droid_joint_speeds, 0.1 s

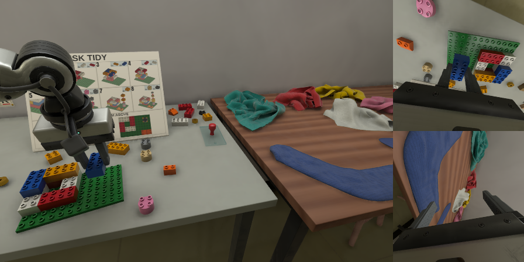R joints -5 46 47 130 -119 78 -112, 416 -441 133, 91 0 -42, 38 44 81, 110. L joints 117 52 -104 114 -85 87 -102, 436 221 85, 23 7 -97, -30 95 0, 30. Torso joints 218. Base. Head 0 30. Camera 130 0 337, 87 0 -50, 0 -100 0

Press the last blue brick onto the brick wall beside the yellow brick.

[0.00, 0.00, -0.01, -0.01, 0.00, -0.01, -0.01, 0.00, 0.01, 0.64, -0.01, 0.22, -0.14, 0.06, -0.20, 0.82, 0.000, 0.000, 0.000, 0.00, 0.00, 0.00]
